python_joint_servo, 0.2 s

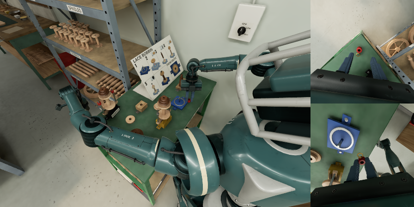R joints 102 2 -108 70 -58 82 -105, 452 44 89, -25 6 -97, -24 -97 0, 18. L joints 96 64 -108 38 -78 84 52, 460 652 64, 0 -1 -100, 98 -19 0, 48. Torso joints 364. Base. Camera -86 329 711, 66 -10 -74, -19 -98 -4
right.servo_j([1.779, 0.041, -1.891, 1.215, -1.008, 1.426, -1.834])
right.gripper.move(0.018)
left.servo_j([1.673, 1.117, -1.888, 0.658, -1.358, 1.470, 0.900])
left.gripper.move(0.048)
torso.move(0.364)
base.move(0.000, 0.000, 0.000)

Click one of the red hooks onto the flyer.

right.servo_j([1.867, -0.048, -1.868, 1.150, -0.909, 1.436, -1.627])
right.gripper.move(0.000)
left.servo_j([1.674, 1.117, -1.888, 0.658, -1.358, 1.472, 0.900])
